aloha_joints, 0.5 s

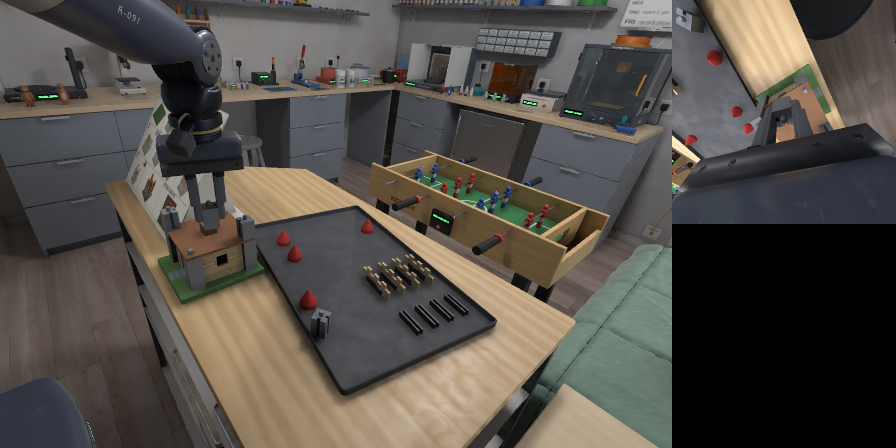R joints -34 23 91 -1 66 -40, 399 231 159, 1 0 -100, -97 26 -1, 23. Torso joints 444. Base. Camera 238 -267 429, 56 66 -50, 78 -62 6
[-0.601, 0.396, 1.590, -0.009, 1.149, -0.704, 0.21, 0.444, 0.000, 0.000, 0.000]

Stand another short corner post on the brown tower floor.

[-0.683, 0.404, 1.699, -0.003, 1.036, -0.877, 0.13, 0.444, 0.000, 0.000, 0.000]
